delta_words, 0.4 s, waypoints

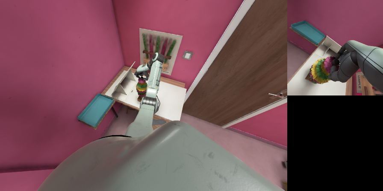R -16 636 631, 0 100 0, -91 0 41, 19, tips 22 30 129, 23 83 131, 8 52 89, -13 48 80. Base. Head -49 55. Camera 997, 0 82 57, 100 0 0

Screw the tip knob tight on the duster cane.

R left 1 up 1 near 1 ccw 25 close 4t500504500i501495500m500500499r500500500 B500500500
